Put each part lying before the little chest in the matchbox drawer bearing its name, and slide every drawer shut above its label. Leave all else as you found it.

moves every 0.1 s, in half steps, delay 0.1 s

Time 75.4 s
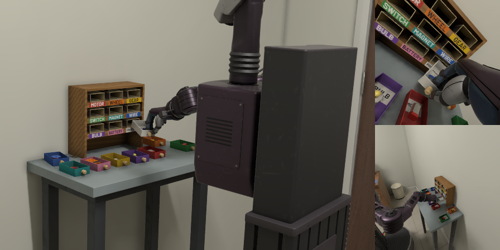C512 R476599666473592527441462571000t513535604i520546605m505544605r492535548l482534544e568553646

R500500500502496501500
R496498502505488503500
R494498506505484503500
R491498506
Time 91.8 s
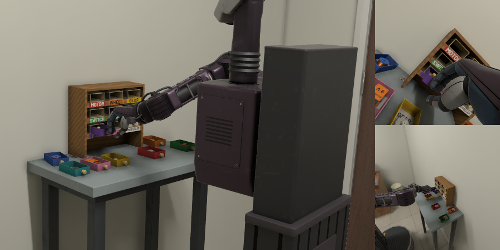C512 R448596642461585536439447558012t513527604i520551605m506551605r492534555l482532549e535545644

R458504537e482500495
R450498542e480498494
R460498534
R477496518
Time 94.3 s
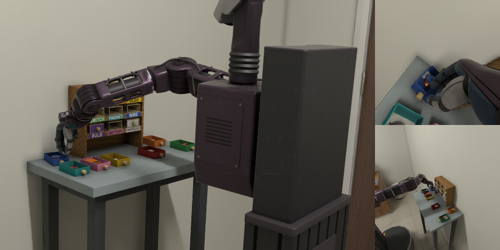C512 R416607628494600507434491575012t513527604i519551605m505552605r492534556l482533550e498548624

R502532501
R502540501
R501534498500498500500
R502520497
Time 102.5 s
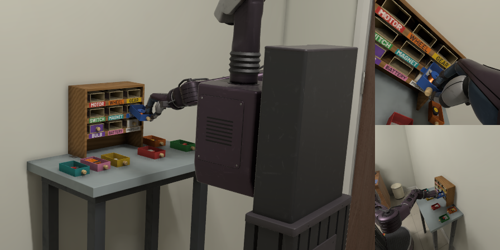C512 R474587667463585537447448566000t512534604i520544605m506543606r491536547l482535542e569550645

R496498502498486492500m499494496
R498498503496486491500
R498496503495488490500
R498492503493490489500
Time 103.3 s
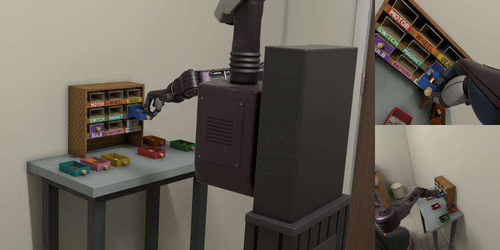C512 R474586669470592525432461562000t512534604i520544605m506542605r491536547l482535542e570546644

R496488507494494491500
R497490508494494491500
R496490510494494494500e494486498
R495492508496496495500e494484498
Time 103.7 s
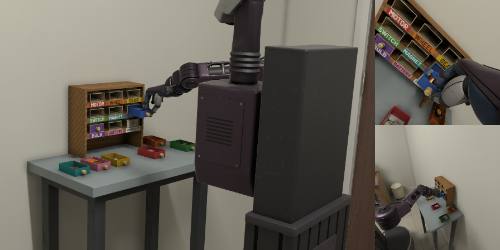C512 R473584671475595519427469560000t512534604i520544605m506542605r491536547l482535542e569544644

R495492508498498496500
R495494508
R495496508
R495496508
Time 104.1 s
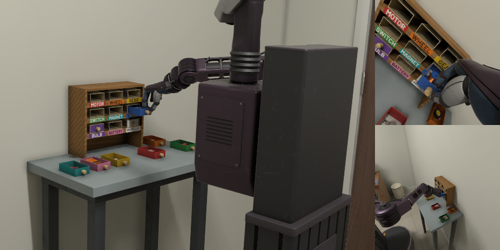C512 R472583673477596517425471560000t512534604i520544605m506543605r491536547l482535542e567542644

R493498507500502500500
R491498506
R491498506
R492498505t502514495i498494497
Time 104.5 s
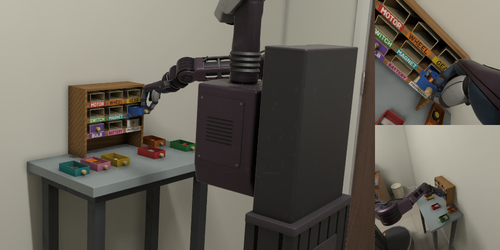C512 R471583675477596517426471560000t512534604i520544605m506543605r491536547l482535542e565541644

hold
hold
hold
Rt501509497i500496499m499495498
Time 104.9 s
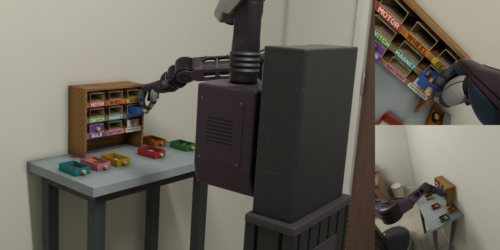C512 R470583676477596517426471560000t512534604i519545605m506543605r491536547l482535542e564541644

R502498497500498500500t500502500i500499500m500499500
R502490497502490501500t500498500i500501500m500501500
R502484497503484502500t500496500i500503500m500503500
R503476495506492506500t500495499i500506499m500508499r500500501l500500501
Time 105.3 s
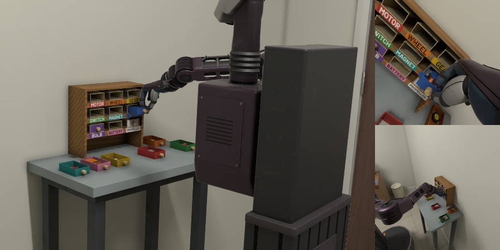C512 R470582676476596516423471557000t512532605i519546605m506545606r491536547l482535542e566541644

R506474487508502510500t500495500i500506500r500498503l500499503
R513480475511512512500t500497500i500503500m499505500r500497504l501498503
R518490464513516513500m499501500r500499504l500499503
R524506458515518514500i501500500r500500503
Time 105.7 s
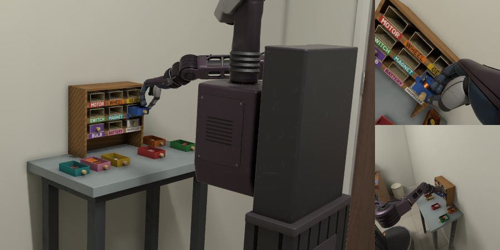C512 R472577673470593523427462557012t512528604i519552605m506552605r492534551l482533545e570543644

R522520457514518516500r500500502l500500501
R515532472514512516500r500500502l500500501
R504536490512504515500l500500501
R485528509508500510500r500500502l500500501e488512504
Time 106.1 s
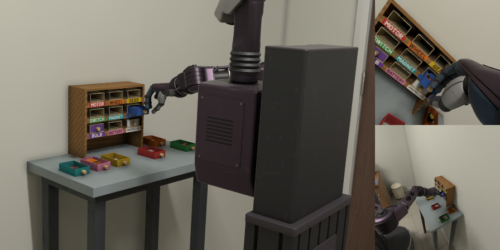C512 R475582667463586536438448559012t512527604i520552605m505552605r492534554l481533547e574549644

R471514524506500506500l501500501e472498506
R455502538l501500501
R452500543r500500501l500500501
R461498535l500500501
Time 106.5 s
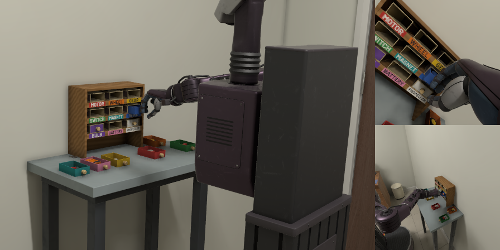C512 R468584674460584538439445557011t512527604i520551605m505551605r492534555l482533548e566548645

R478498519l500500501
R491498506
R497498501
Ri500501501
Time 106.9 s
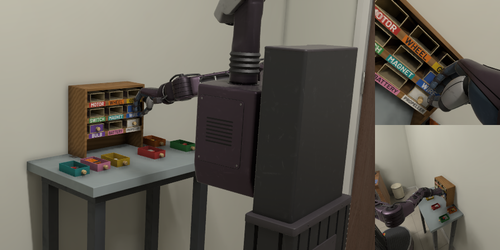C512 R465584677460584538439445557010t512527604i520550605m505550605r492534556l482533549e563548646

Rm500502501
Ri500502501
R511502490
R529504476498500499500i500503501m500503501
R554512478494498494500i500501500m500501500
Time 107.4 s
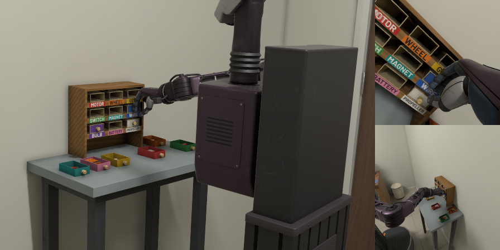C512 R467585675460584537439446558012t512527604i520552606m505552605r492534556l482533549e566549645

R575524498488494485500
R585538519485492479500i500499500m500499500
R587546531482490477500i500499500
R586548536480490475500
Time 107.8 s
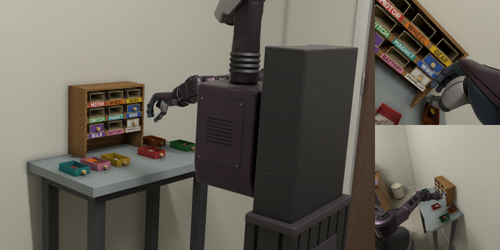C512 R483592677470591528431459559012t512527604i520552606m505552605r492534556l482533549e579552642

R585546537480492475500
R584546536480492475500
R584546536480490475500
R574542533483492478500
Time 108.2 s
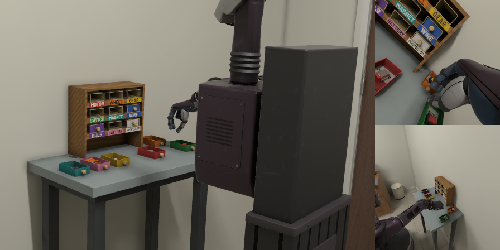C512 R499600684482597515423477559012t512527604i520551606m505552605r492534556l482533549e587555639

R561534527486494481500
R540524516490494486500
R520510506
R504502500
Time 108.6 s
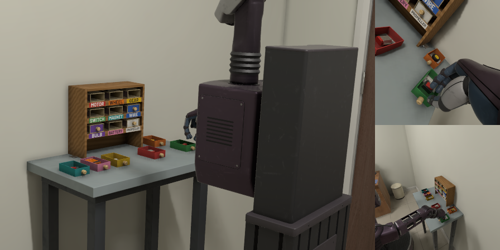C512 R510607688492600505418491557012t512527604i520551606m505552605r492534556l482533549e589556638

hold
hold
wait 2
R500516500
R502534501
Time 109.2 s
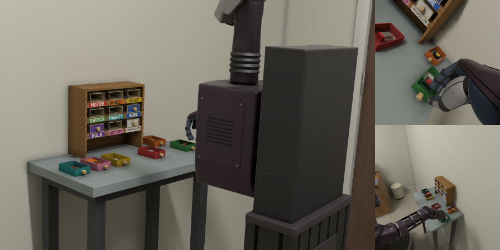C512 R510607688492600505418491557012t512527604i520551606m505552605r492534556l482533549e589556638

R502540501
R500534500
R498520499
hold
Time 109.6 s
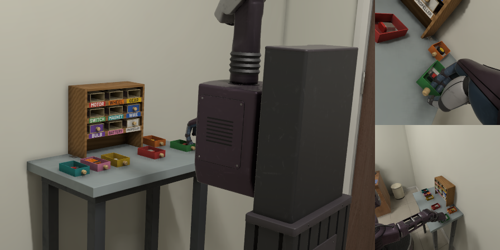C512 R511614689493600505418491557012t512527604i520551606m505552605r492534556l482533549e588557639

hold
hold
R499500497t500504501i500494500m500495500l500499501
hold
Rt500505500i500493500m500494500
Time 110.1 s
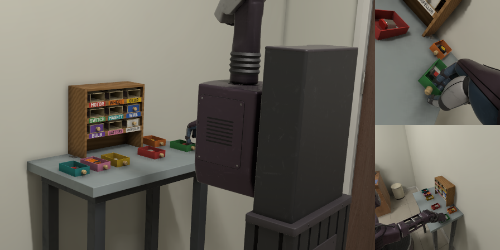C512 R511614689493600505418491557004t512530605i520547606m505547606r492534556l482532550e588557639

Rt500507499i500494499m500494499
Rt501504499i500497499m500498499
R499496497t501509497i499496498m500497498r500500499l501501499
R499474497t502514494i498493497m500496497r500500497l501500498
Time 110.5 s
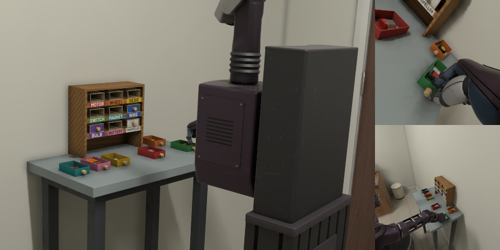C512 R511615689493600505418491557000t512533605i521545606m505544605r492534555l482533550e588557639

R496450495t502515494i497492497m499495497l501500498
R482432479503502502500i497491496m499494497l501500498
R463430458504506505500r500500498l501500498
R442444435507508507500r500500498
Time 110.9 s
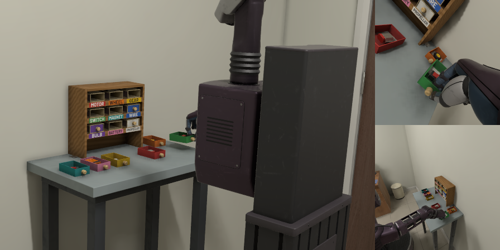C512 R507603685491599507419489558000t512535604i519544605m505544604r492534553l483533547e589556638

R427462421506510509500r500500498l500500498
R420474414508510510500
R416478409507510511500m500495498r500500498l500500498
R416478409509510513500
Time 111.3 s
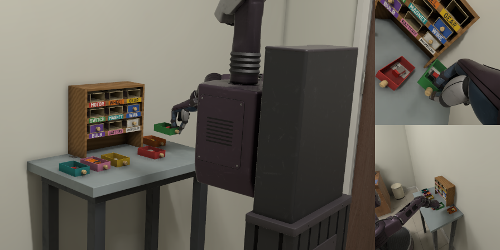C512 R490596667485598514425480563000t512535604i519544605m505544605r492534550l482533545e583553641

R417478410509512513500
R417476410507512511500r500501498l500501499
R417476410507510511500
R419478408507510511500
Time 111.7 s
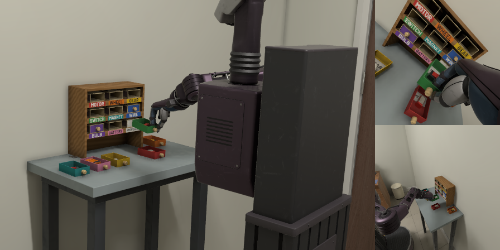C512 R476592652479596520431471567000t512535604i519544605m505544605r492534548l482534544e566548645

R417478410509510513500e373466502
R411478415509512513500e361444488
R410478429509512513500e362432472
R426486472506508509500e403442467
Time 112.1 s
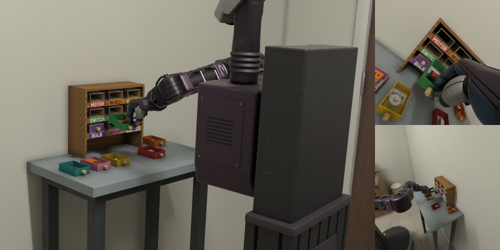C512 R456588635473592528440461570000t512535604i519544605m505544605r492535548l482534544e540538644

R445494512504504505500e448464477
R471498524
hold
R498498499
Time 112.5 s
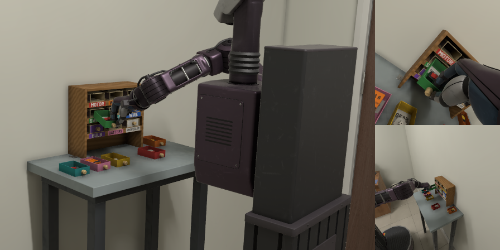C512 R451588639472591529442460571000t512535604i519544605m505544605r492535548l482534544e533534641

hold
hold
R498498499501504503500
R494498501502506504500i499492497m499494497r500501499l500501499e489496495
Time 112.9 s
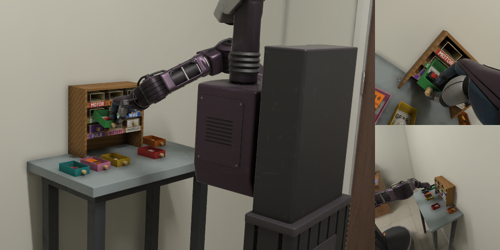C512 R451587639472591529442459571000t512535604i519544605m505544605r492535548l482534544e533534641

R492498502503508507500
R491498504
R492498505500502500500
R493500503499498497500
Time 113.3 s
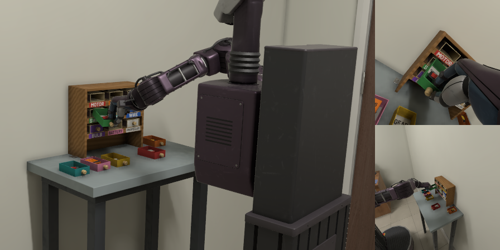C512 R449587640470590531446457572000t512535604i521544605m505544605r492535547l482535543e531534640

R497500501500494496500
R497500501499488494500
R499498502496484491500e518490502
R498498503495484490500
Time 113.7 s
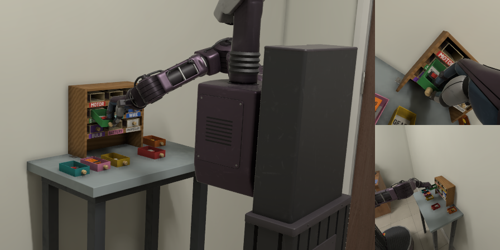C512 R448587641473592528438461568000t512534604i521544606m505544605r492535547l482535543e533533640

R499494502493488489500
R498492503492492490500
R497488505490492489500
R497488505490492489500
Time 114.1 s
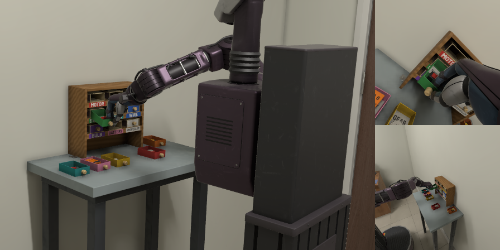C512 R448586642478595520431470566000t512534604i521544606m505543604r492535547l482535543e535531640

R498488506492492490500
R497490508494494491500
R497490508494494491500
R496490507494494494500
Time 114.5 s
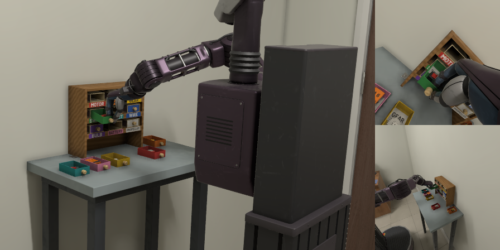C512 R448584644484598515427478564000t512534604i521544606m505543604r492535547l482535543e536529640

R496490507494496494500
R495492508496496495500
R495492508
R496494510
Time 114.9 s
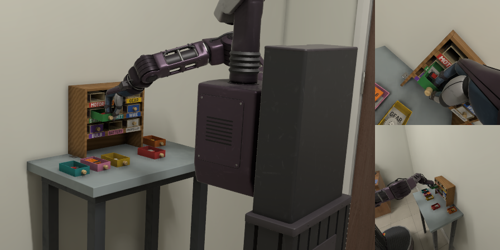C512 R447583646486598512425481563000t512534604i521544606m505543605r492535547l482535543e536529639

R496496510
R493498507500502500500
R491498506e492494495
R491498506
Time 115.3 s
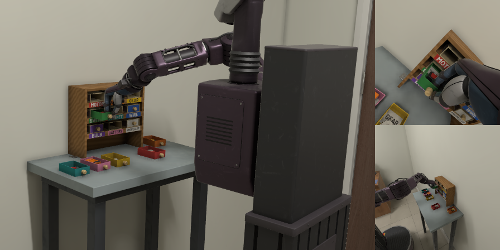C512 R446583648486598512425482564000t512534604i521544605m505544605r492535547l482535543e535529639

R492498505
R493498503
hold
hold
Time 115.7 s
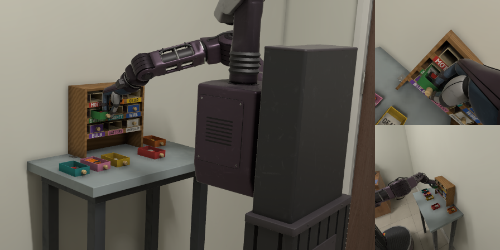C512 R444583649486598512425482564000t512534604i521544605m505544605r492535547l482535543e534528639

hold
Rt502510497i498494498m500496498
R502498497500498500500t500503499i499498499m500499499
R504490498500490500500t500499500i500501500m500501500
R504480498502482501500t500497500i500503500m500503500
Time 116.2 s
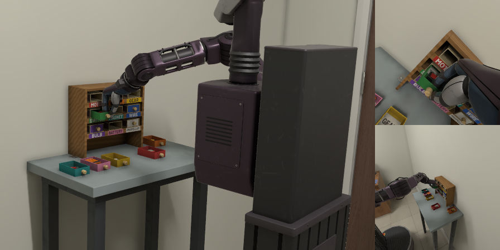C512 R445582649485598511422482560000t512533604i521546606m505545605r492535547l482535543e535528639

R504472493507486507500t500495500i501507500m500506500
R506470487512498515500t501494500i500507500m500507500r500498502l501498502
R514480474514510519500t501496500i500504500r500499505l500498505
R521492463516516520500i499501500m500502501l500499503
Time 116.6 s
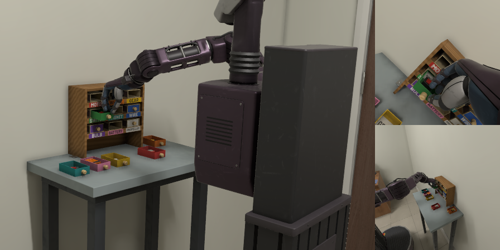C512 R446577646476595519425470559012t513527604i521552606m505552605r492534551l482533546e539528640

R524508458519518522500r500500503l500500502
R524522458519516522500l500500501
R517534470518510523500r500500502e486526508
R504538486518504521500l500500501
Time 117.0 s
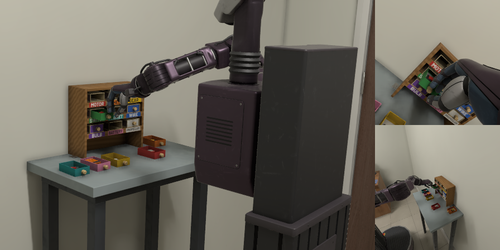C512 R450581640466588532435453560012t513527604i520552606m505552606r492534553l482533547e538532641

R486528508513500513500l500500501
R471516524507500507500r500500502l500500501
R457504539l500500502
R452500543e479506496
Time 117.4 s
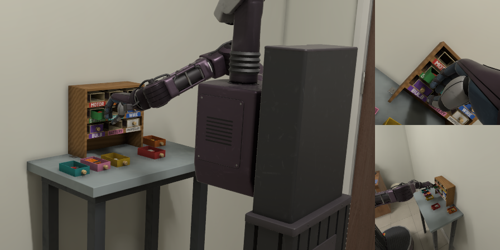C512 R444585646461584538439446558012t513527604i520552606m505552606r492534555l482533549e534536642

R462498533e482502495
R478498519e488502497
R491496506e494502498
Ri500501500
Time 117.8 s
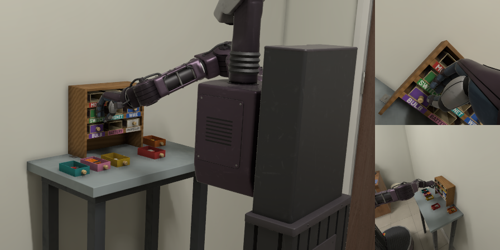C512 R440584650461584537439446558010t513527604i520550605m505550605r492534555l482533550e531536641

hold
Ri500503500m500503500
Rm501504501
R510502488
R529506466498498496500i501504501m501505501
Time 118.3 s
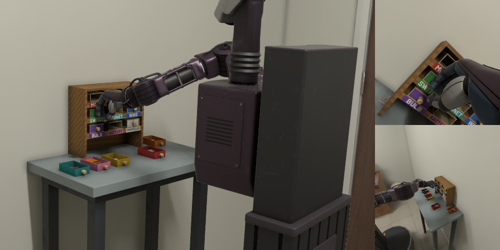C512 R441585648461584537439446557012t513527604i520552605m506552605r492534555l482533550e532537641

R534518446492494490500i500502501m500502501e513492501
R526536436486490481500i500499500m500499500e499490497
R513552435479488473500
R505558437477486469500
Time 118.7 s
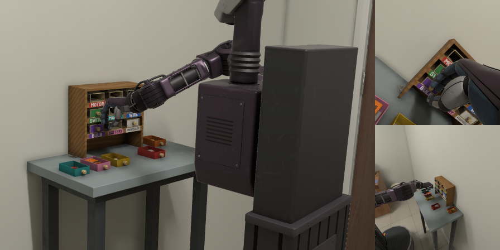C512 R446593636470592526429461558012t513527604i520552605m506552605r492534555l482533550e532535641

R504558438477486469500
R505556439477484469500
R503552443479486473500e470498488
R502542452482488477500
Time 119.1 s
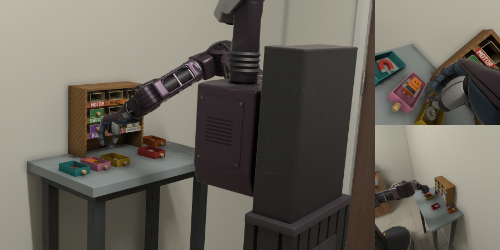C512 R447603626486598511418482555012t513527604i520552605m506552605r492534555l482533550e526536639

R501528468486492484500
R502514482
hold
hold
